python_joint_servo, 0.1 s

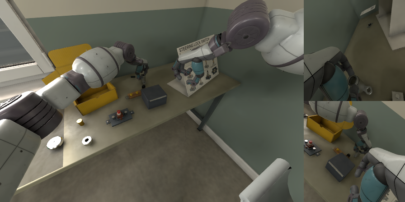R joints 143 93 -92 139 80 -68 35, 542 -348 201, 1 0 -100, 97 25 1, 13, tips 24 35 133, 26 82 135, 9 54 92. L joints 113 1 -76 63 69 -56 5, 879 -287 54, 3 -4 -100, -58 82 -5, 14, tips 25 -33 134, 26 -80 136, 9 -54 89. Torso joints 282. Base. Camera 250 -37 483, 63 -32 -71, -46 -89 0
right.servo_j([2.488, 1.618, -1.610, 2.422, 1.393, -1.194, 0.604])
right.gripper.move(0.013)
right.move_thumb(0.024, 0.035, 0.133)
right.move_index(0.026, 0.082, 0.135)
right.move_middle(0.009, 0.054, 0.092)
left.servo_j([1.966, 0.023, -1.319, 1.096, 1.197, -0.984, 0.083])
left.gripper.move(0.014)
left.move_thumb(0.025, -0.033, 0.134)
left.move_index(0.026, -0.080, 0.136)
left.move_middle(0.009, -0.054, 0.089)
torso.move(0.282)
base.move(0.000, 0.000, 0.000)

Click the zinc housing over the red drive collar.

right.move_thumb(0.024, 0.034, 0.133)
right.move_index(0.025, 0.082, 0.135)
left.servo_j([1.977, 0.094, -1.340, 1.245, 1.063, -1.035, 0.361])
left.gripper.move(0.000)
left.move_thumb(0.024, -0.038, 0.132)
left.move_index(0.027, -0.075, 0.133)
